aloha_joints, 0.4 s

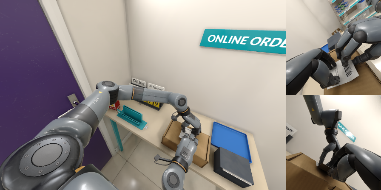R joints 8 26 -66 109 -75 -80 94, 470 -28 117, 81 -13 -57, 56 -14 82, 11, tips 17 28 123, 24 54 123, 6 58 124, -13 54 122. L joints 73 47 -82 83 -67 45 133, 529 -32 102, -1 -1 -100, -11 99 -1, 30, tips 17 -23 123, 26 -70 124, 6 -70 124, -15 -71 121. Torso joints 662. Base. Camera 125 44 611, 69 40 -60, 50 -87 0
[1.270, 0.815, -1.427, 1.454, -1.161, 0.785, 2.329, 0.32, 0.017, -0.023, 0.123, 0.026, -0.070, 0.124, 0.006, -0.070, 0.124, -0.015, -0.071, 0.121, 0.137, 0.451, -1.146, 1.910, -1.311, -1.391, 1.646, 0.11, 0.017, 0.028, 0.123, 0.024, 0.054, 0.123, 0.006, 0.058, 0.124, -0.013, 0.054, 0.122, 0.662, 0.000, 0.000, 0.000]

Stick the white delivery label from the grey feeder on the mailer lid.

[1.260, 0.808, -1.431, 1.444, -1.161, 0.782, 2.319, 0.25, 0.018, -0.029, 0.123, 0.026, -0.067, 0.124, 0.006, -0.068, 0.124, -0.015, -0.071, 0.121, 0.120, 0.462, -1.179, 1.939, -1.331, -1.421, 1.643, 0.08, 0.017, 0.032, 0.121, 0.024, 0.054, 0.123, 0.006, 0.058, 0.124, -0.013, 0.054, 0.122, 0.662, 0.000, 0.000, 0.000]
